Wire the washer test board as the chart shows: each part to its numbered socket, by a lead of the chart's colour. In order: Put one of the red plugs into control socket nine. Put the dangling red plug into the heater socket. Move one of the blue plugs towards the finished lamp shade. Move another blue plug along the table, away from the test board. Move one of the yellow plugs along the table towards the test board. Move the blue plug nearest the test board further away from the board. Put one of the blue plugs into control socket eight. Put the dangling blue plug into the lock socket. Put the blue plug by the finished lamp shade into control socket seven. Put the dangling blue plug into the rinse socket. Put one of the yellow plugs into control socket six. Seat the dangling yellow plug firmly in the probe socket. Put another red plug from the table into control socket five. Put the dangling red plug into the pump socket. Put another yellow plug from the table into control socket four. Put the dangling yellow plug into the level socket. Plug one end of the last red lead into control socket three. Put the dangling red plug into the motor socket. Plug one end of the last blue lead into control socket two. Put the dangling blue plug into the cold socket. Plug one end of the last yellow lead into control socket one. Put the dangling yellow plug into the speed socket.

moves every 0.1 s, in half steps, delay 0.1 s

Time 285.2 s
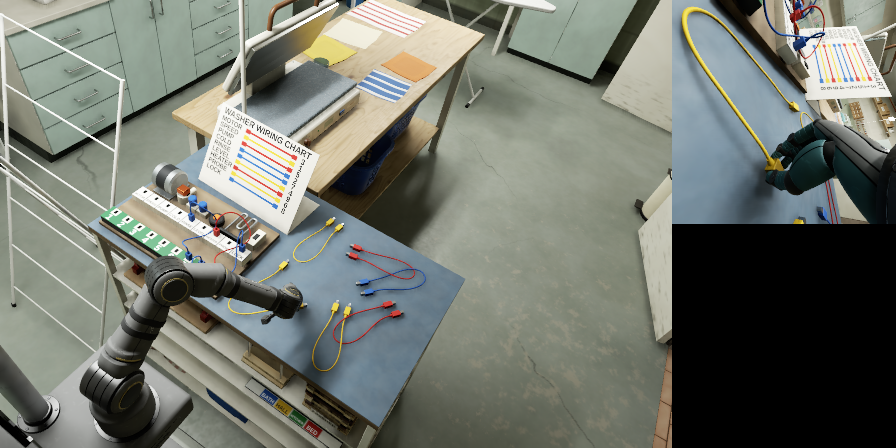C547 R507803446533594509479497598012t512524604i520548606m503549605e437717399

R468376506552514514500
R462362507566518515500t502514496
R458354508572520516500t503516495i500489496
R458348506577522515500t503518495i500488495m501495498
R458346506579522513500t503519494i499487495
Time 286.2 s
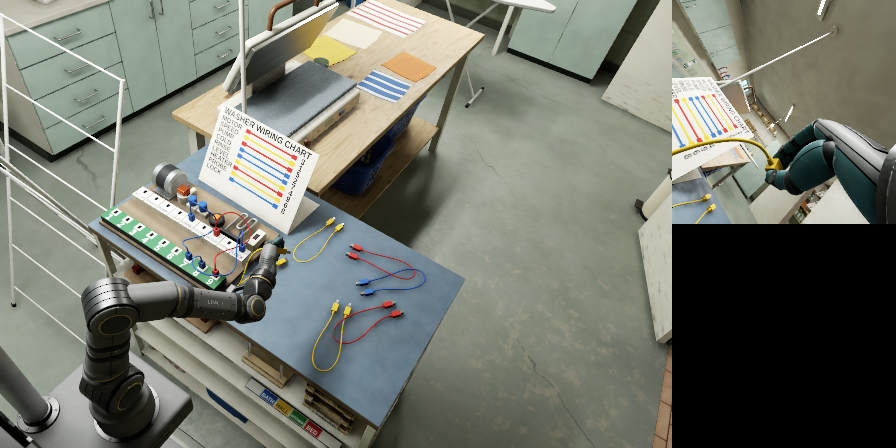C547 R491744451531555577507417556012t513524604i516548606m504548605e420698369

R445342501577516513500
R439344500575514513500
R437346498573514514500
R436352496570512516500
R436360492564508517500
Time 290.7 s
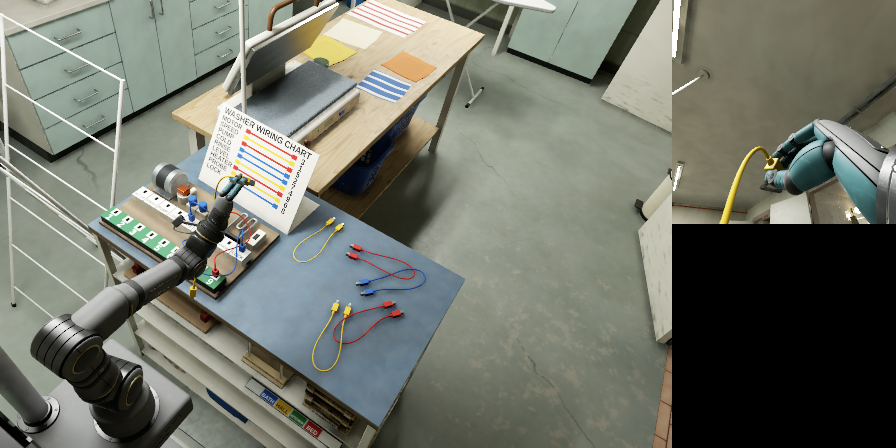C547 R468688450541484590529409471012t513524604i519548606m504549604e409698348

hold
hold
hold
hold
hold
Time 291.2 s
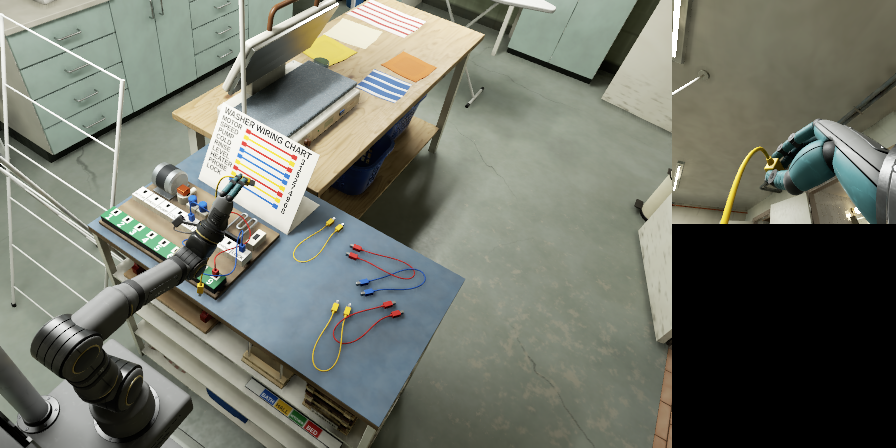C547 R468688450541484590529409471012t513524604i519548606m504549604e409698348

hold
hold
hold
hold
hold
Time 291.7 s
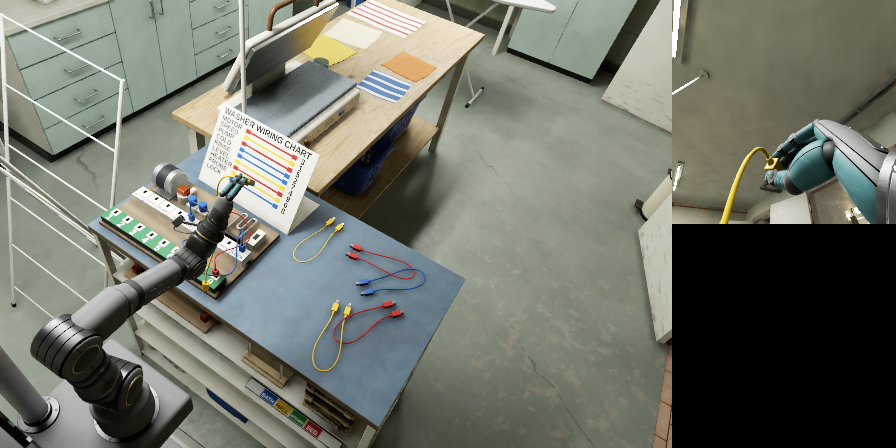C547 R468688450541484590529409471012t513524604i519548606m504549604e409698348

hold
hold
hold
hold
hold
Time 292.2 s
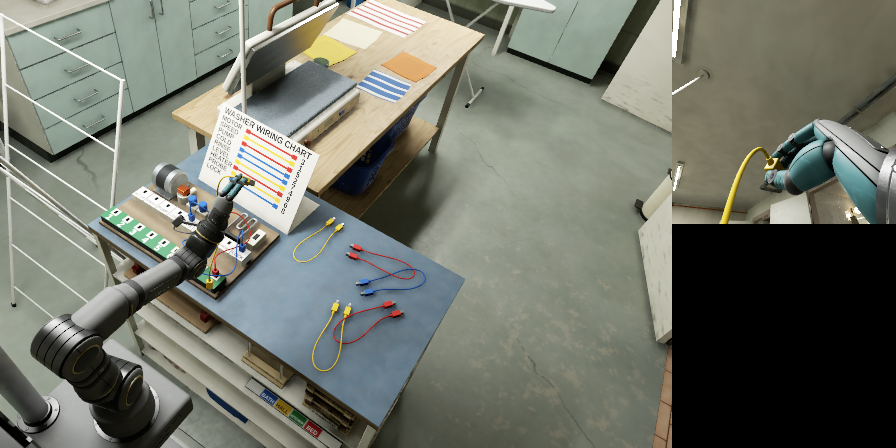C547 R468688450541484590529409471012t513524604i519548606m504549604e409698348

hold
hold
hold
hold
hold
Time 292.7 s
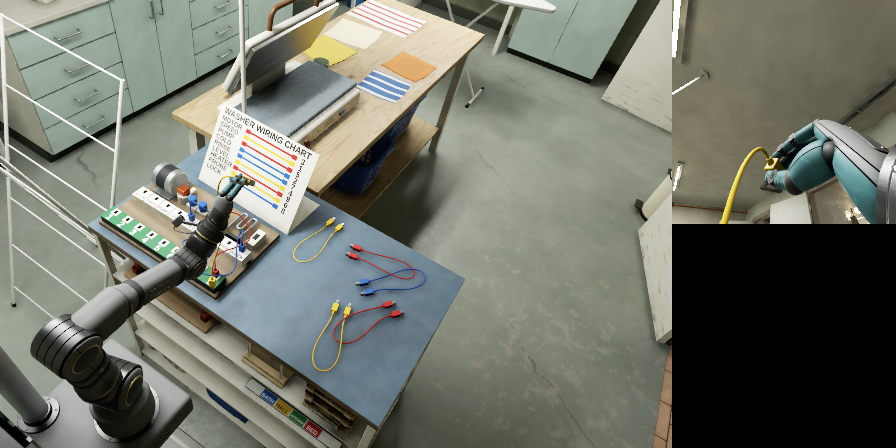C547 R468688450541484590529409471012t513524604i519548606m504549604e409698348

hold
hold
hold
hold
hold
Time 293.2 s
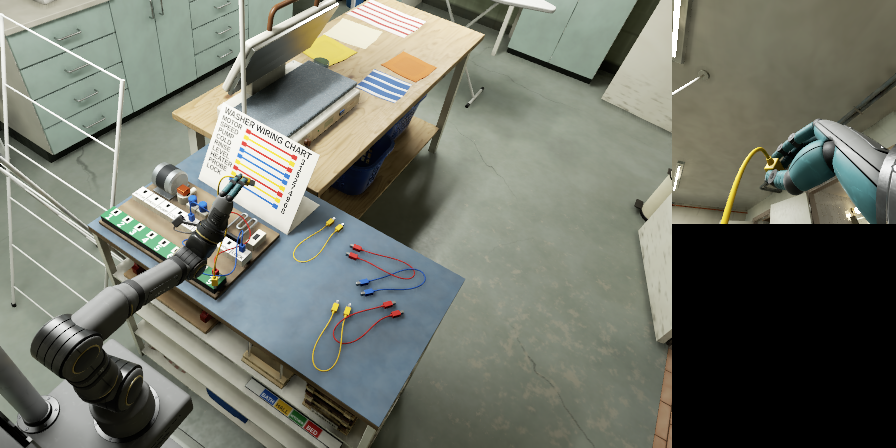C547 R468688450541484590529409471012t513524604i519548606m504549604e409698348

hold
hold
hold
hold
hold
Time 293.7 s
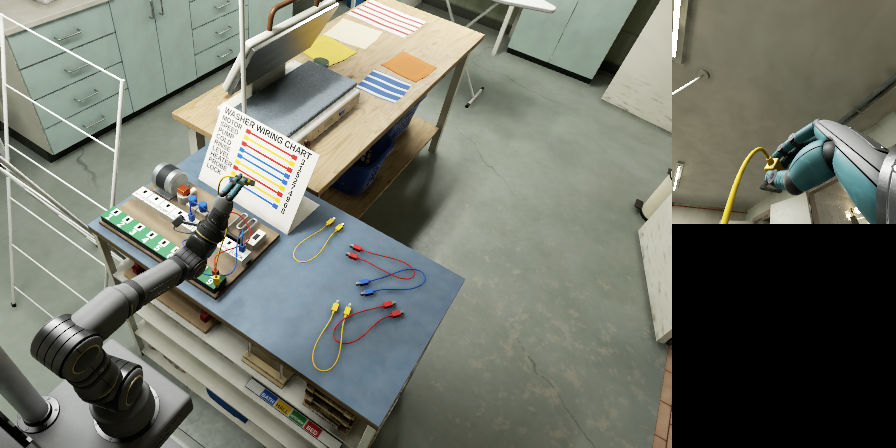C547 R468688450541484590529409471012t513524604i519548606m504549604e409698348

hold
hold
hold
hold
hold
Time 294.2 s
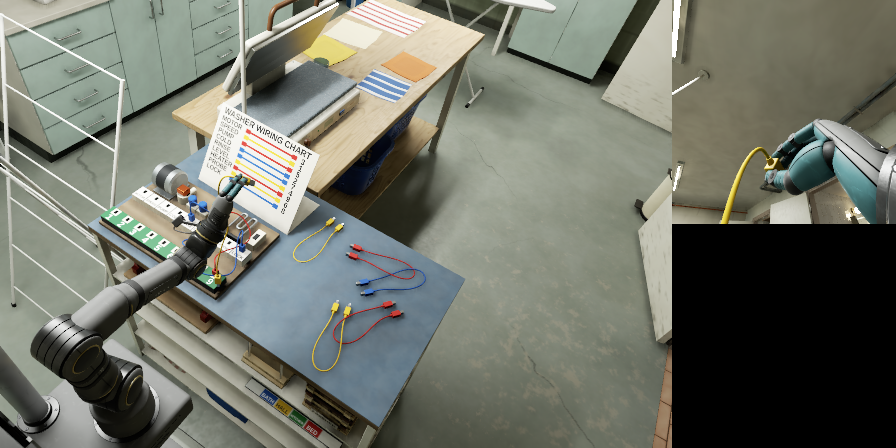C547 R468688450541484590529409471012t513524604i519548606m504549604e409698348

hold
hold
hold
hold
hold
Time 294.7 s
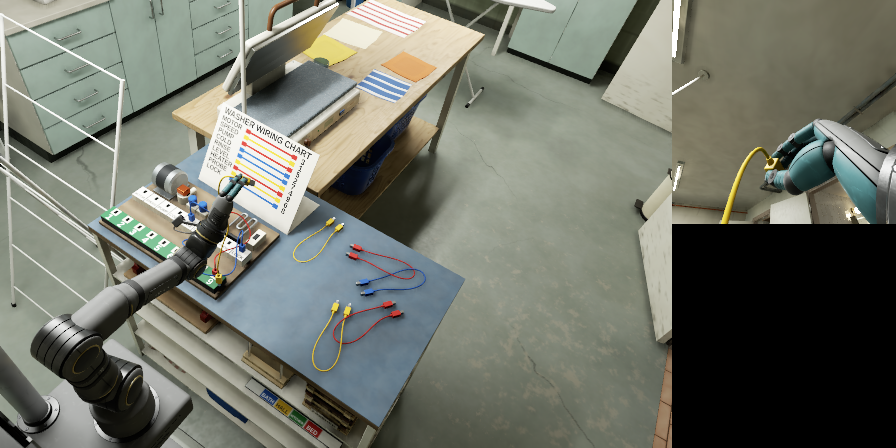C547 R468688450541484590529409471012t513524604i519548606m504549604e409698348

hold
hold
hold
hold
hold
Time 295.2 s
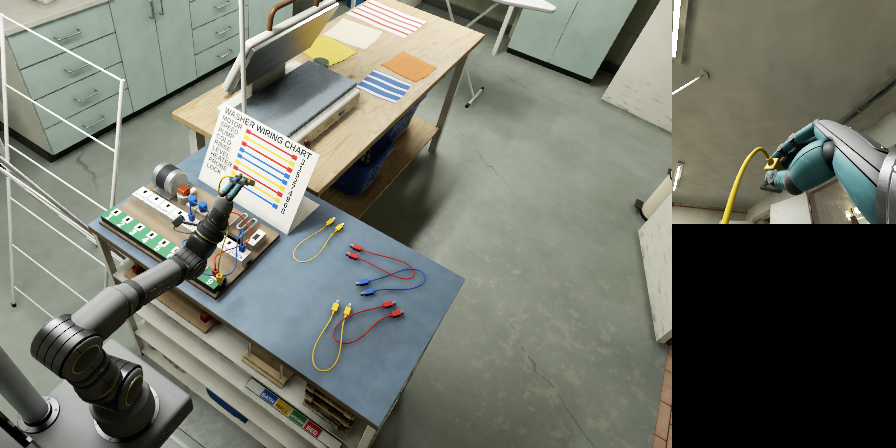C547 R468688450541484590529409471012t513524604i519548606m504549604e409698348

hold
hold
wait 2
Rt504515496i498490496
hold
hold
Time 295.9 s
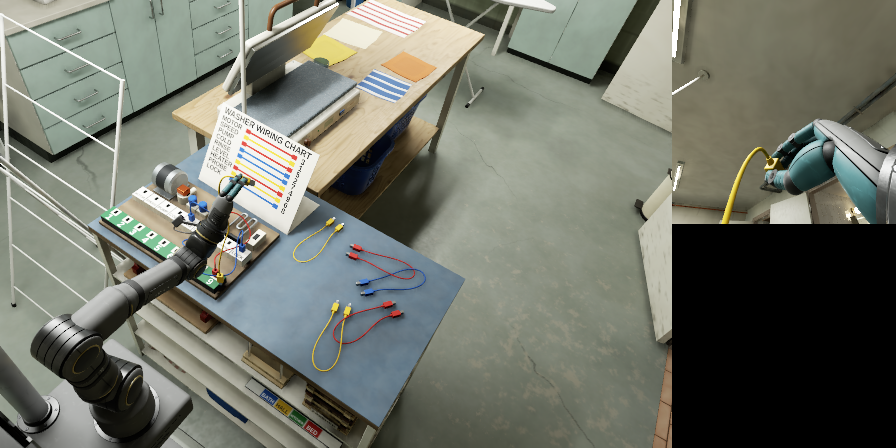C547 R468688450541484590529409471012t514524604i518548606m504549604e409698348

hold
hold
Rt501514496m500497499
hold
hold
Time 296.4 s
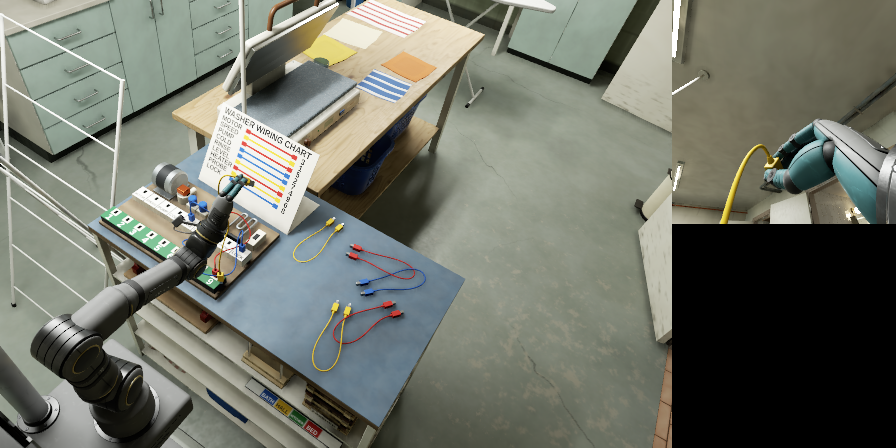C547 R468688450541484590529409471012t515524605i517549606m504548604e409698348

hold
hold
B499501500
B493507500
Rt500514496 B482516501
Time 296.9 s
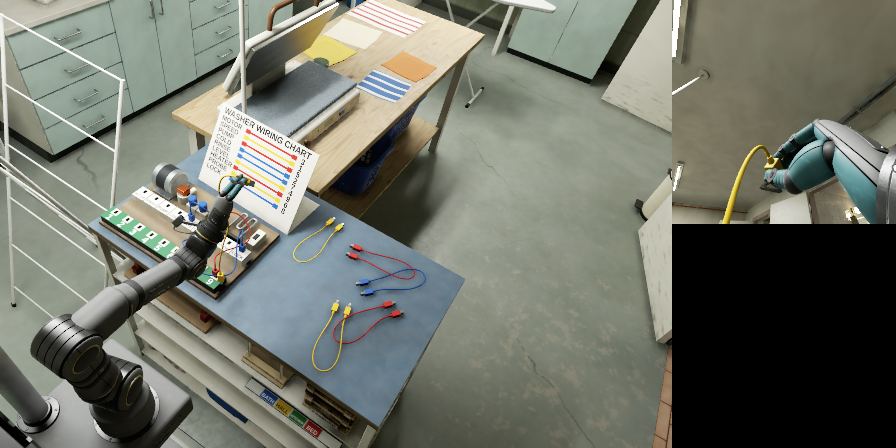C547 R468688450541484590529409471012t514524605i517549606m504549604e409698348

B471526501
B466530501
B469528501
B479518501
hold
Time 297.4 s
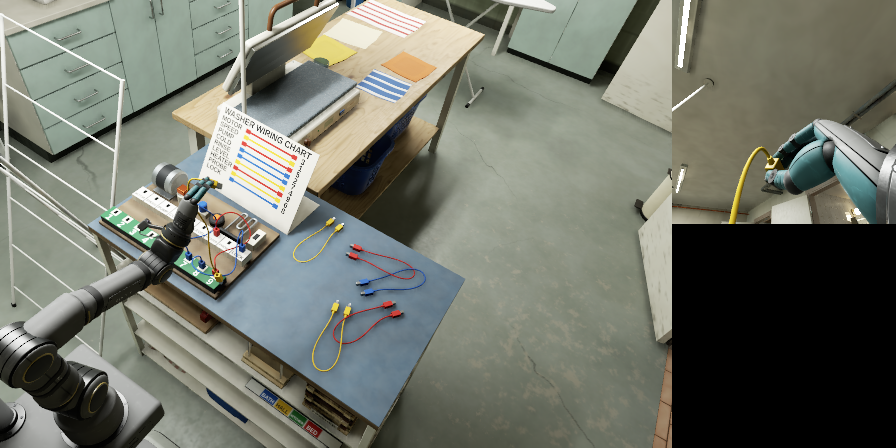C547 R449688444541484590529409471012t513524605i517549606m504549604e392698344

hold
hold
hold
hold
R502500500
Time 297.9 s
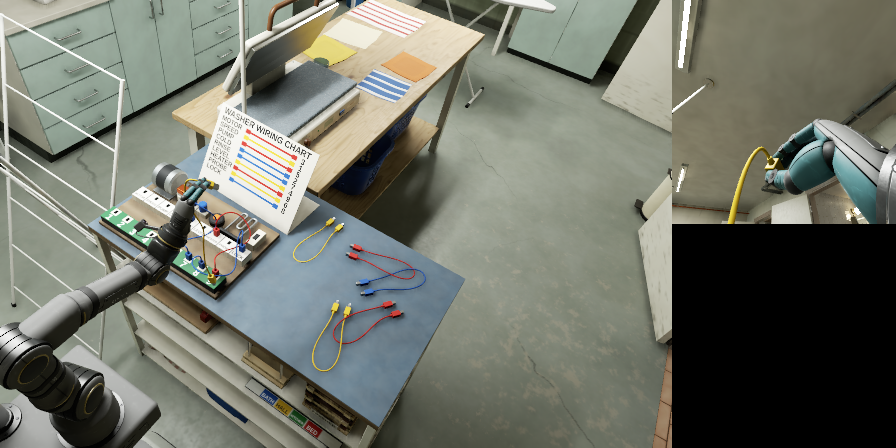C547 R449688444541484590529409471012t513524605i517549606m504549604e390698343

hold
hold
hold
hold
hold
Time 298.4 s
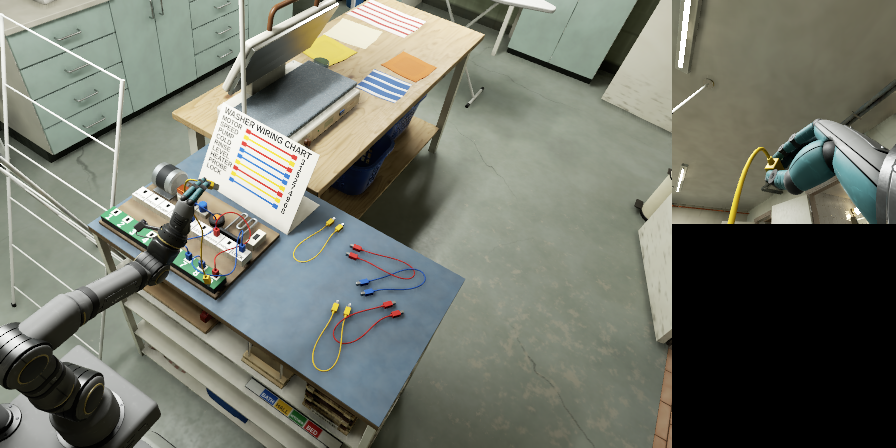C547 R449688444541484590529409471012t513524605i517549606m504549604e390698343

hold
hold
hold
hold
hold
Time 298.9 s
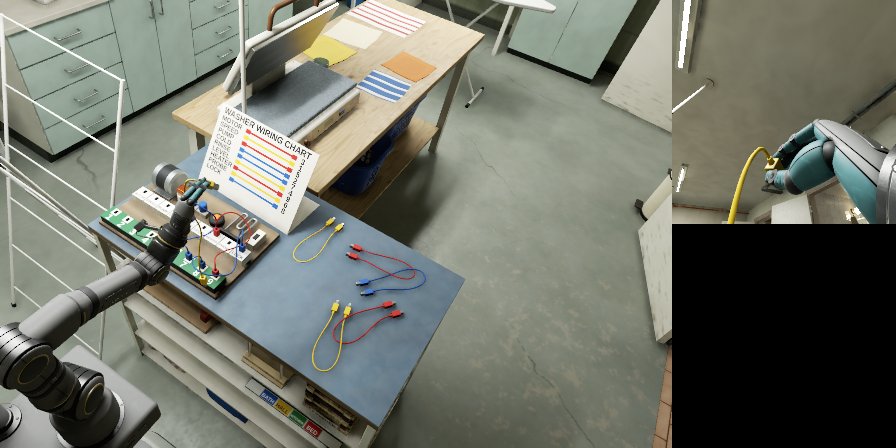C547 R449688444541484590529409471012t513524605i517549606m504549604e390698343

hold
hold
hold
hold
hold
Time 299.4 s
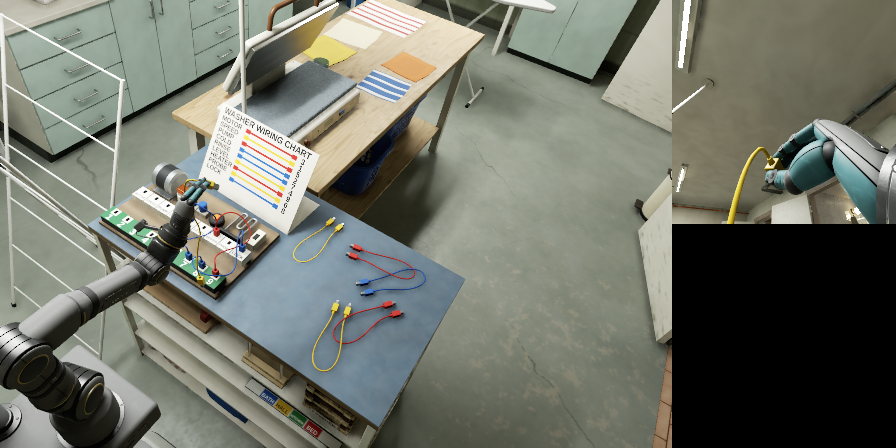C547 R449688444541484590529409471012t513524605i517549606m504549604e390698343

hold
hold
hold
R484514499508502514500
R462528497517502528500
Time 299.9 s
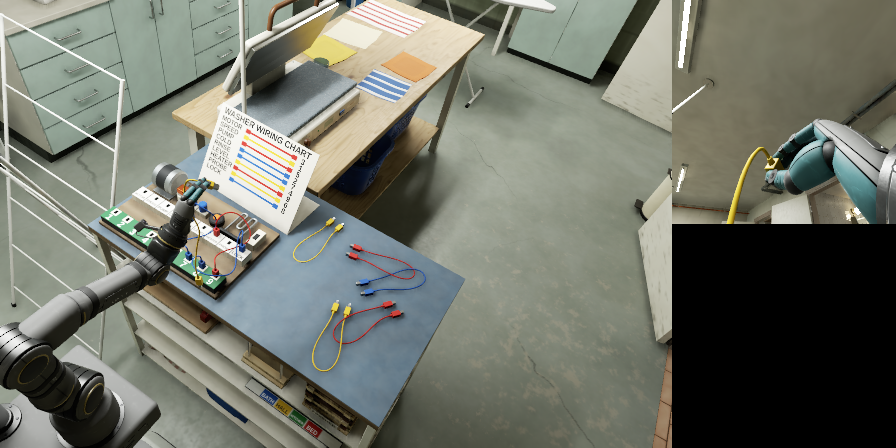C547 R449688444541484590529409471012t513524605i517549606m504549604e390698343

R438548494526506546500
R423560489528508556500t500515496m500496499
R415570485526510566500t501517495i500489496m500495498
R410578482523510572500t501518494i500488496
R408584482516512576500t502519493i500487495m500494497
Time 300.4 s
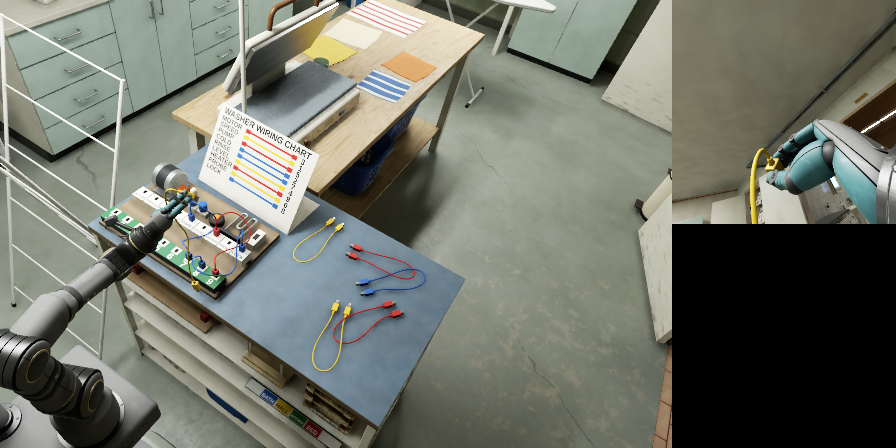C547 R436698442550485585555430455012t512524605i517548606m504549605e390699341

R409588484509512577500
R412594489503512578500t503519494m500493497
R416596492499512579500
R421600497493512578500
R427602498492514574500
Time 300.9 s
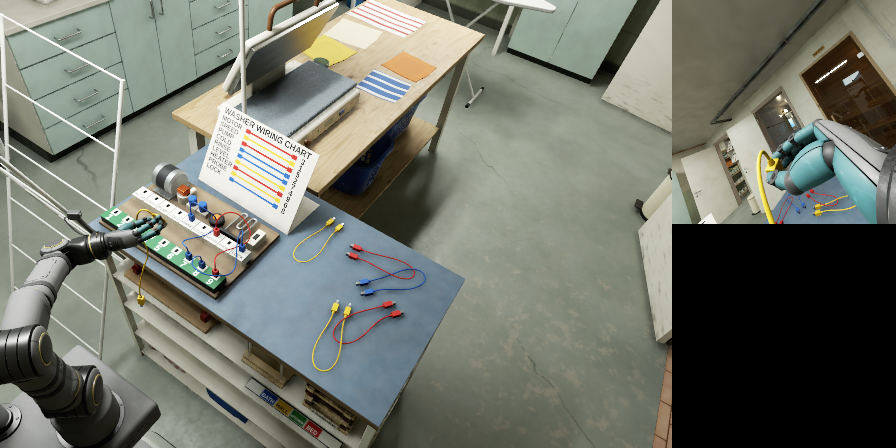C547 R418717439559509580578469446012t511524604i518548606m504549605e391698343

R442606503490512561500
R460612508493510547500
R480618517494506531500
R499622524497504518500t504519494
R513624529
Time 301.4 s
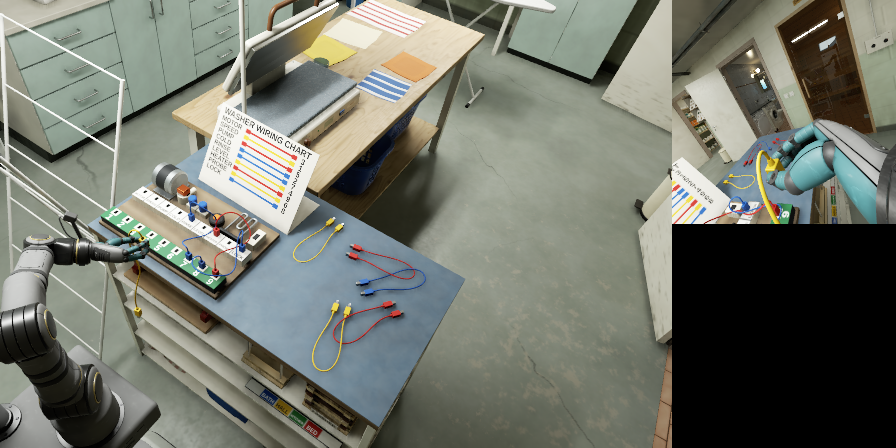C547 R408740440557534575581496441012t511524604i518548606m504549605e389697353

R519622536
R522616543
R523608551500500502500
R523600558
R520590563
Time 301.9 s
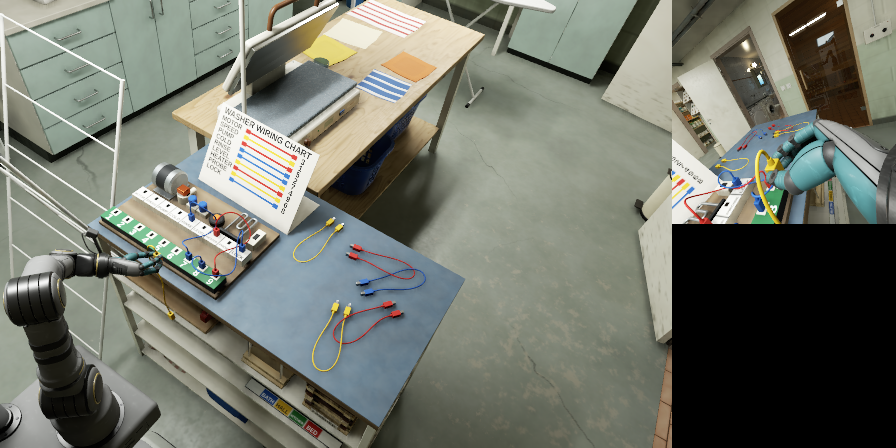C547 R412764449557535574580497440012t512524604i518548606m504549605e386700371

R517574571t504520493
R514556576
R511542582
R508532583e488544561
R504526582e487544557
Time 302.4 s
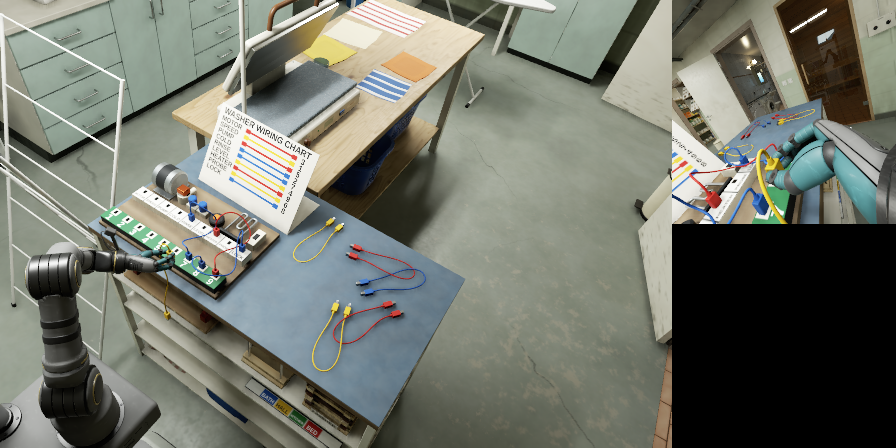C547 R414777463557536574580497440012t513524604i518548606m504549605e384708390

R500524582
R496520573
R490520561
R487516546
R485512534t502519494i498485494m500494498
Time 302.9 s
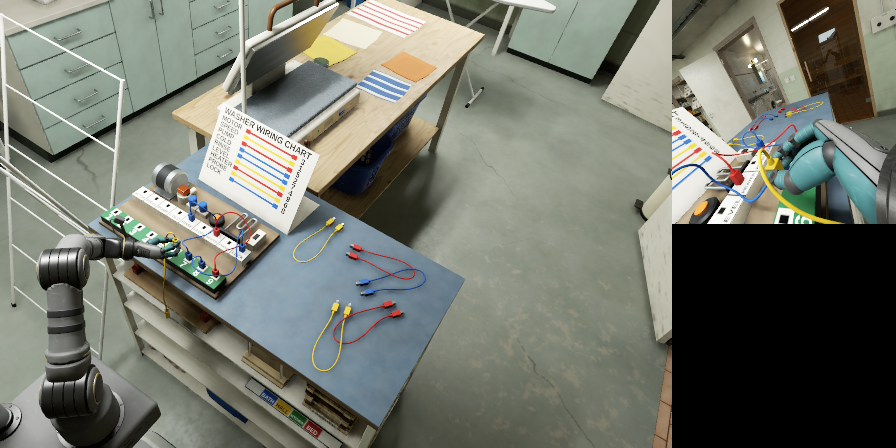C547 R414782478557536574580497440012t513524604i518548606m504549605e382717401

R489508522t501514496i499489496m500496499
hold
Ri500488496
Rm500495498
hold
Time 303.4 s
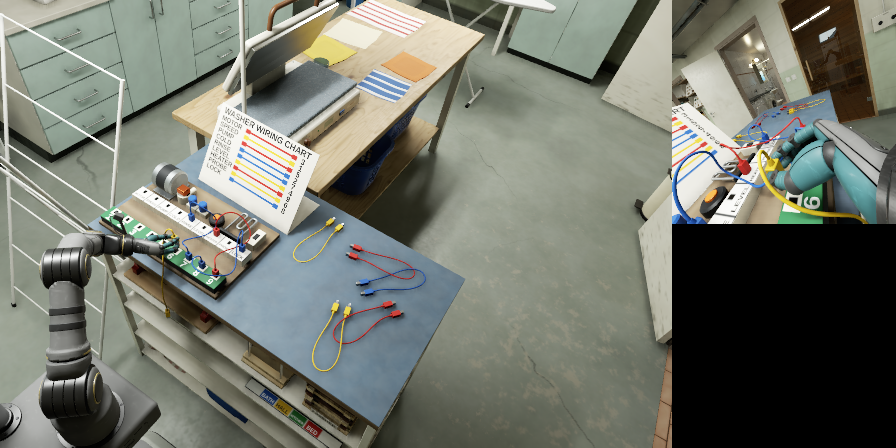C547 R412784482557536574580497440012t512524605i519547606m504549605e381721404

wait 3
R502498498
hold
hold
R500506498500500508500
R500516498501500515500
R501524496501500516500
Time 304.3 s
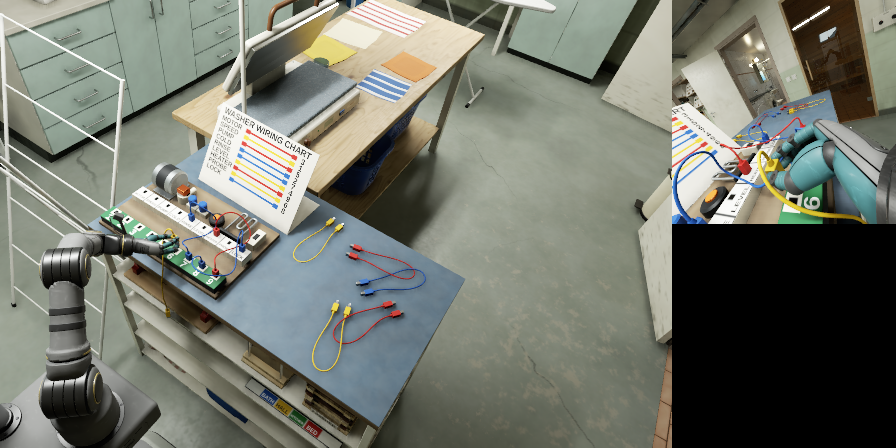C547 R412784482556536575580498440012t511524605i519547606m504549605e381721404

R501528496501500516500
R501526496
R502522498
R502516498
R502512500500500502500
